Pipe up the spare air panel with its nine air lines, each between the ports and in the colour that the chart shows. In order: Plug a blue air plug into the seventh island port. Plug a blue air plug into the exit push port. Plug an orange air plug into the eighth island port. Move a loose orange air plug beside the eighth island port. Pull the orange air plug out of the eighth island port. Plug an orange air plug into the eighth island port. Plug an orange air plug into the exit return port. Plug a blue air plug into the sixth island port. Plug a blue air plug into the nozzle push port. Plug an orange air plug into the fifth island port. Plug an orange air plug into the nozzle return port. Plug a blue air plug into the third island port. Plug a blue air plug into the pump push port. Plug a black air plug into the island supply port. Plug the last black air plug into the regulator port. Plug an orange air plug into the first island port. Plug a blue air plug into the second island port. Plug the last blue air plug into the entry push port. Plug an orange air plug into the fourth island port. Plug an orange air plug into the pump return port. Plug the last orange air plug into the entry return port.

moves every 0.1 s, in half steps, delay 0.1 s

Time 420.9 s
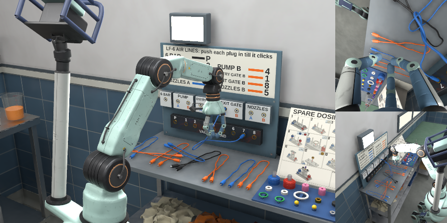C519 R544662644501598479576513564016t500468646i506503646m492504647e488579595

R497544450471570489500
R497546450470568485500
R495550448470566483500
R495554448470562479500
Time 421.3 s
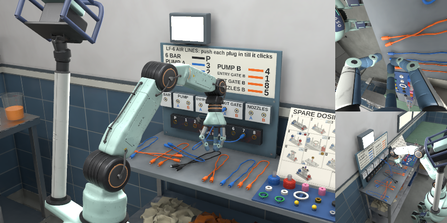C519 R543672632494591460598513515016t500468646i506503646m492504647e492584599

R494562446469560477500
R496570458474548479500
R495576470478538482500
R497562486487522489500
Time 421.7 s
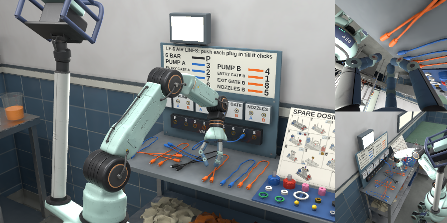C519 R542687622489583445597497476016t500468646i506503646m492504647e497592603

R500540496
R500518500
hold
R500500500
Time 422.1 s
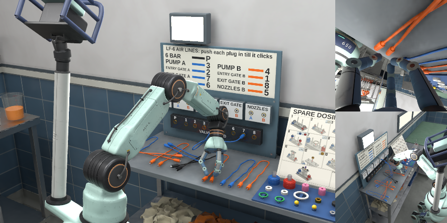C519 R542692622489582444596495473016t500468646i506503646m492504647e498595605

hold
R500502500
R502514502500504500500
R504526502500506500500
R504528502
R500522502
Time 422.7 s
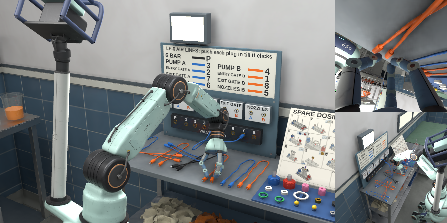C519 R543695622487582444596495471016t500468646i506503646m492504647e500598606

R496518502
R496514500
R498512500t500500501i499500499
hold
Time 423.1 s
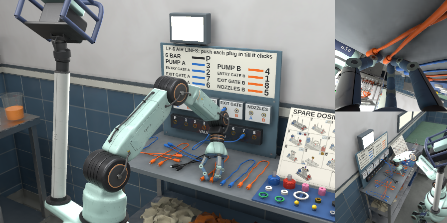C519 R542698622487582444596495471014t500469646i505503646m492504647e500599606

Rt500498503
Rt500496503
Rt500494503
Rt500492502
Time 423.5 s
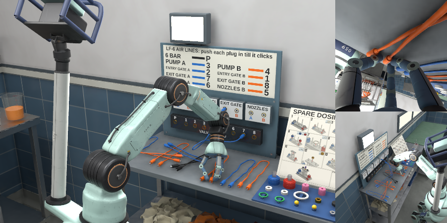C519 R542698622486582444596496471014t500471646i506503645m492504647e501599606

Rt500491502
Rt500489501
Rt500505500i498499501m505498499
Rt500504500
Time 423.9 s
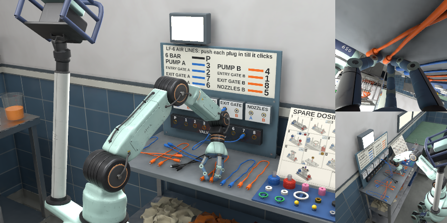C519 R542698622486582444596496471015t500469646i506503645m492504647e501599606

Rt500503501
Rt500504500
hold
Rt500504500
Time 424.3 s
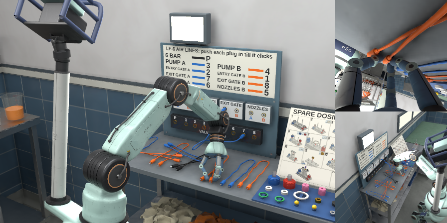C519 R542698623486582444596496471012t500472646i505503646m492503648e500599606

hold
Rt500504500
Rt500505500
Rt500505499i494497497m509496495
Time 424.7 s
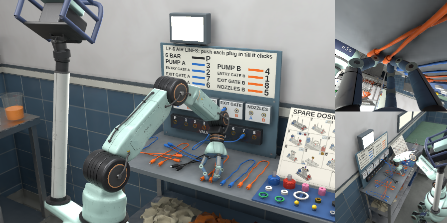C519 R542698623486582444596496471011t500473646i505503646m492503648e501599606

Rt500520491i477486481m527486479
Rt500532482i464479462m540479460
Rt500535477i460478452m543478450
Rt500534479i461479453m542479451
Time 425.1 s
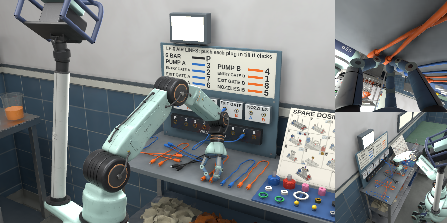C519 R542698623486582444596496471006t500477645i503501645m494500646e501599606

Ri462479454
Rt500532480
Ri462478454
hold
R500508500
hold
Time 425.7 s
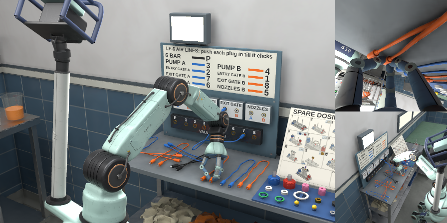C519 R542698623487582444596495471004t500479644i502501645m493500646e500599607

hold
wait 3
R500488500
R500464500502498502500
R500438500511482507500t500529483i463479458m541480455
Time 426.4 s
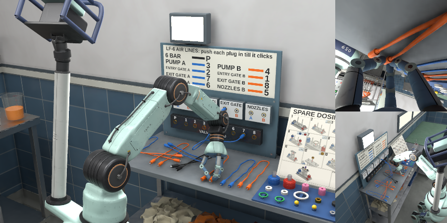C519 R542696623487582444596495471004t500479643i502502645m494500646e500598606

R500424500520466514500t500524488i468481467m537482465
R502422504524454520500t500523488i469481468m536483466
R507432507526446521500t500527485i466480462m539481460
R516444516528442519500t500530482i463478457m541480454
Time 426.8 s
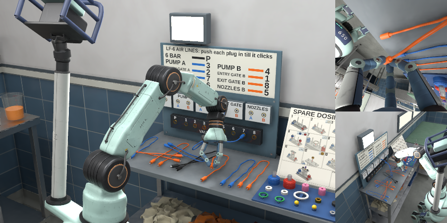C519 R542681623492588454600509499004t500479644i503502645m493500647e494587599

R525454526528438517500t500532481i462478454m542479451
R531466531526436515500
R534474533526436513500
R534480533525436509500t500529483i464478458m541479455
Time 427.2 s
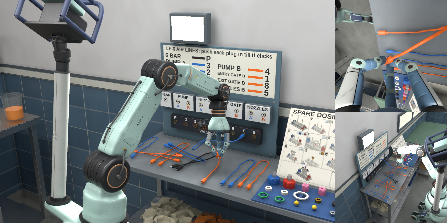C519 R548672629498596471587516547004t500480644i502502645m493501647e491580593

R534482533525432506500t500524487i468480467m537482464
R533486531524432502500t500521489i470482471m535483468
R531488531524432500500
R531488531522432496500t500523488i468481468m536482466
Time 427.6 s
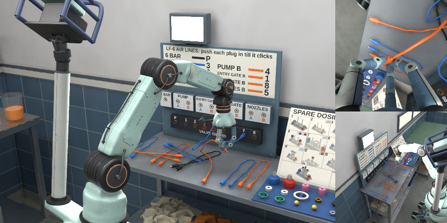C519 R556668638505600492547504588004t500479644i502502645m493501647e491578590

R531490531519432492500
R529492529519432488500i469481468
R531494529519432486500
R531494527516434482500t500527485i466479462m539481460
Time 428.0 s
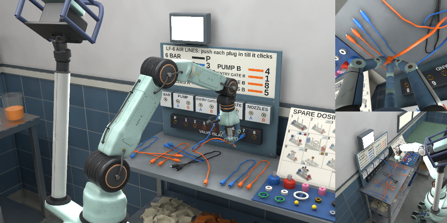C519 R563666645512599511498489599004t500479644i502502645m493501647e491577588

R533494527514434480500t500530482i463478456m542479454
R533496529514436478500t500531480i462477453m543479450
R535500531513438474500
R535504531511440473500
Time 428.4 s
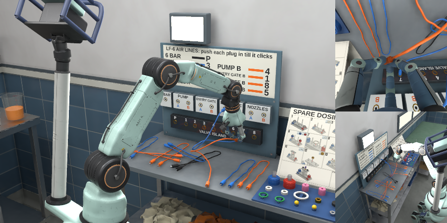C519 R571665652519594529450484585004t500480644i502503645m493501647e493578587

R536508533509442471500t500530481
R536518535509446469500
R534530539509450469500
R533538545506462475500
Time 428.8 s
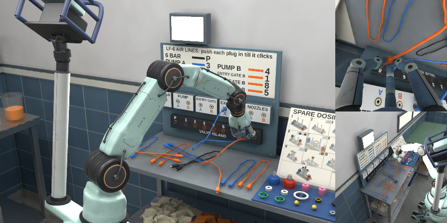C519 R579669660524587543418494557004t500480643i502503645m493501647e497582588

R533542551504476483500
R527530544503488492500
R517516530
R507504513t500528483i464478457m541479454
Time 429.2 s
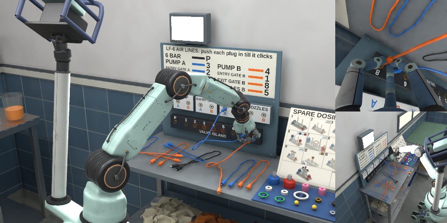C519 R584675669525584548412500547004t500480643i502503645m493501647e502589593

R502500504t500523488i468480467m537482464
Rt500520490i470481471m535483469
hold
Rt500521489m535483468
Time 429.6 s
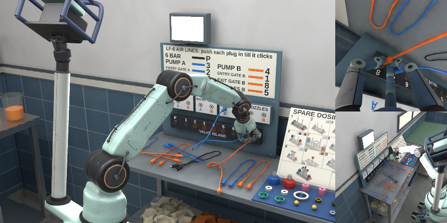C519 R585675670526584548412500548004t500479644i502502646m493501647e503590594

hold
hold
hold
hold
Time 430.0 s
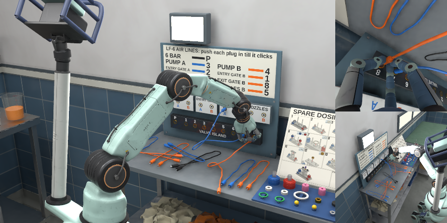C519 R585675670526584548412500548004t500479644i503502646m493501647e503590594

R507500509500494500500
R512500517498490500500
R514500517
R509500513
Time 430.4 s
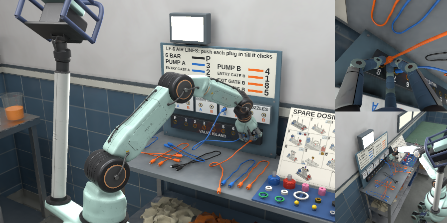C519 R587675672524584548410500544004t500479644i503502646m493501647e505593595

R505498512
R505500510
R507502509
R507502511t500525486i467480464m538482462
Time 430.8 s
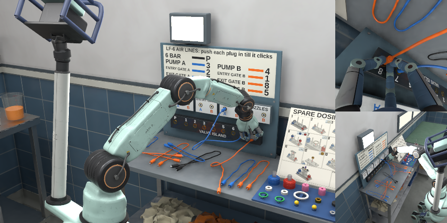C519 R588675674523584548410500544004t500479644i503502646m493500647e506595596

Rt500528483i464478458m540480456
Rt500531480i461477452m542479450
Ri462477453
Rt500530481
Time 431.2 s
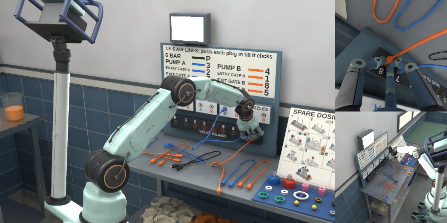C519 R588675674524584548410500544003t500480643i502503645m494501647e507596597

hold
hold
hold
hold
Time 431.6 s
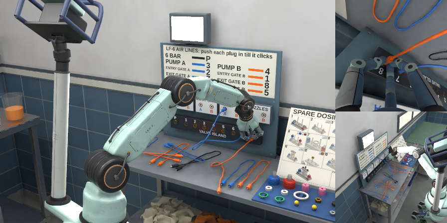C519 R588675674524584548410500544003t500481643i502503645m494501647e507596597

Rt500496499i489492491m515494490
Rt500481500i503500500m499503500
Rt500480499
Rt500481499
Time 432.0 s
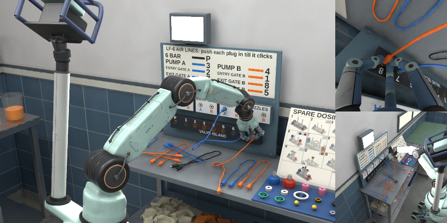C519 R588675675524584548410500544012t500470643i505502646m493500646e507596597

Rt500501500m499506500
Rt500510501m498508501
Rt500513501m498508501
Rt500508501i498499499m497507502
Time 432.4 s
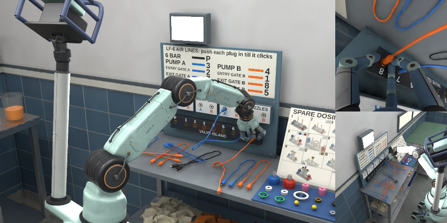C519 R589675675524584548410500544016t500469643i507504646m494507646e507597597

R500500502t500504500m496502502
Rm496496502
Ri498499499m495490501
Ri497499499m495486500
Ri498500499m496483498
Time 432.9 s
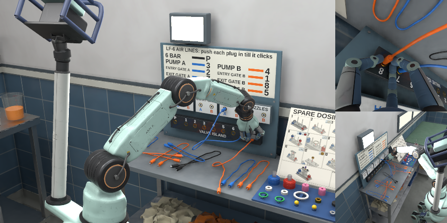C519 R588675675523584548410500543013t500473643i507503646m493506648e507597597

Ri499500499m496486497
Rm497492498
Rm497498499
Rt500502499m497504499
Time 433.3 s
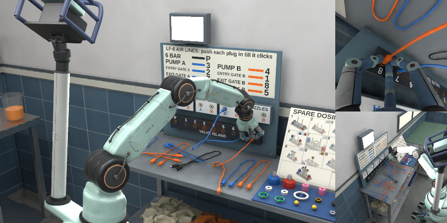C519 R588675675523584549410500543011t500473643i506503646m493498646e507596597

Rt500504498m497509500
R502500498t500502500m496513501
R495502486t500499501m495515503
R490502477t500498501m496514504
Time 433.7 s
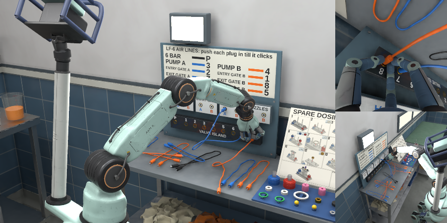C519 R588675674524584549410500544012t500475642i507504646m492507645e507595596

R487500471i498499499m500501502
R489500475i498498499m502492500
R495500486t500498501i499499500m503489499
Rt500496502
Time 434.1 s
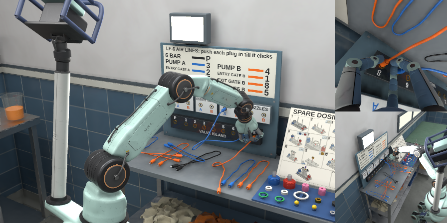C519 R586675669524584549410500544014t500474643i505503645m491510648e505592594

Rt500496503i501500501m502496499
Rt500496502
hold
Rt500499501
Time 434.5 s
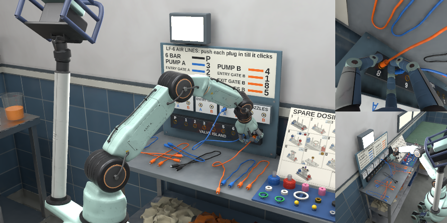C519 R586675669524584548410500544015t500469646i505502646m491505647e505592594

hold
R500500500502500500500t500504500i497499501m506497499
R498500500t500505500
Rt500505500i496499500m506497499
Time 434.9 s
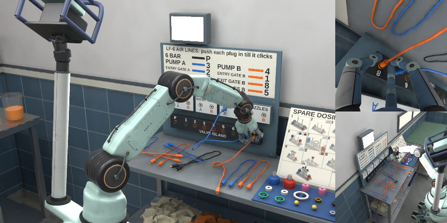C519 R586675669524584549410500544013t500470647i506502647m492504648e505591593

R498500500500498500500t500505500i494498499m507496498
Rt500505500m507496498
Rt500505500
Rt500505500
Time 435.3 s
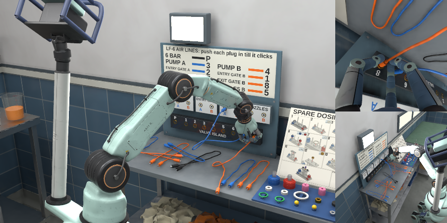C519 R585675669523584549410500543008t500476647i505501648m493503649e505591593

Rt500505500
R500500502t500505500
R498500504t500504498i491497495m511495494
Rt500517491i474488481m527486480
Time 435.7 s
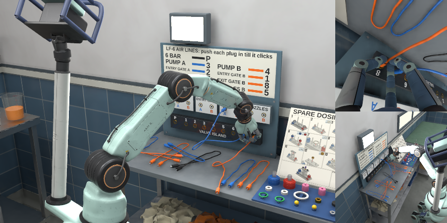C519 R585675669523584549410500543005t500481647i505501649m493502649e505591593

R501500506t500526484i463481466m538480465
R503500508t500532479i458479455m542477454
R505500508t500534476i456479449m544477448
R507502509t500535474i455479446m544477445
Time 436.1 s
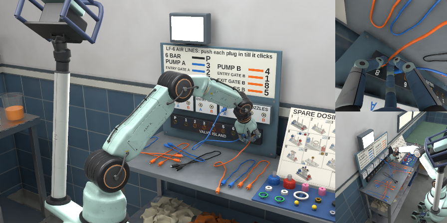C519 R585675670523584549410500543001t500483646i505498647m496500648e505592594

R507502511i455479447m544477446
R507500511t500535475
R509502513
R509502513
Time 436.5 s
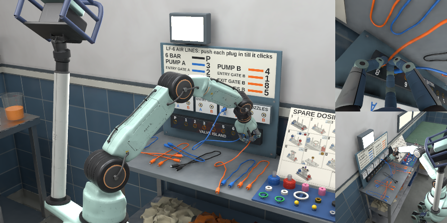C519 R585675671523584549410500543001t500483645i505498647m497500648e505593594

R512502517502500498500
hold
R512504517
R510504515
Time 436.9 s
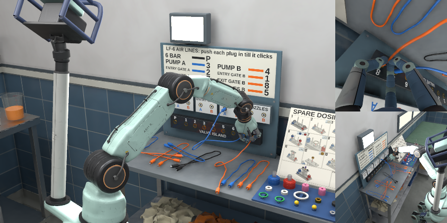C519 R586675671523584549410500543001t500483645i505498647m497500647e505593594

R505502510
R503502506
R500502502
R500500500
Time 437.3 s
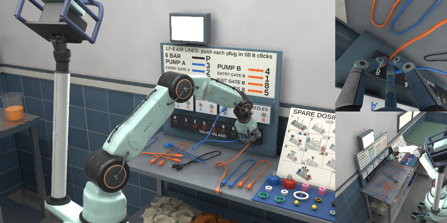C519 R586675670524584549410500543001t500483645i505497647m497500648e505592594

hold
hold
hold
hold
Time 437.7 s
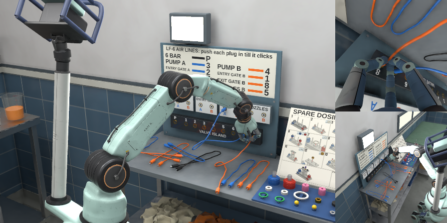C519 R585675670524584549410500543001t500483646i505497647m496499648e505592594

hold
Rt500526484i461483460m538480459
Rt500493498i489499492m509497492
Rt500484497i501506498m497504499
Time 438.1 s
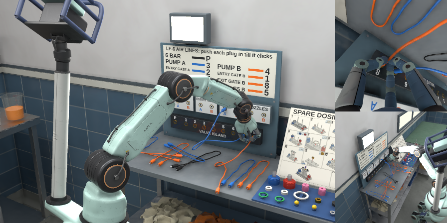C519 R585675670524584549410500543003t500481645i505497647m496499648e505592594

Rt500486495
Rt500482498
Rt500494503
Rt500500505i499501500
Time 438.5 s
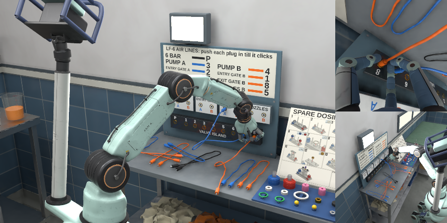C519 R586675670524584550410500543019t500462642i507503645m492504647e505592594

Rt500505504
hold
hold
Rt500501500
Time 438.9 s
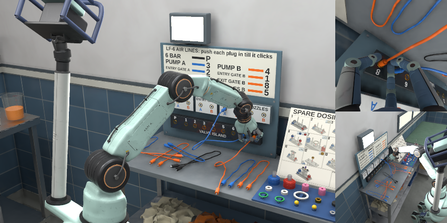C519 R586675670524584550410500543016t500467646i507503646m492504647e505592594

hold
Rt500488500
hold
hold
Rt500496500
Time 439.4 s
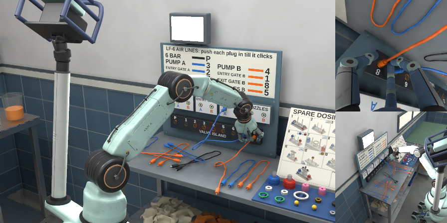C519 R586675670524584550410500543023t500457646i507503646m492504647e505592594

hold
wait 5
R493486491
R486472477500502502500
R474464458499516510500
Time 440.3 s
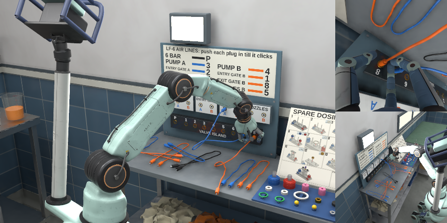C519 R585673669524584550410500543024t500455647i506503646m492504647e503589592

R464466441496530519500
R464472439492542525500
R466480443491552529500
R466490447491560529500
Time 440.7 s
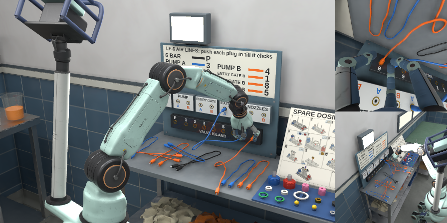C519 R577667657522588541424489564024t500455647i506503646m492504647e495579587

R469496451491562527500
R471498453489564525500
R473502454488564523500
R473504456488566519500
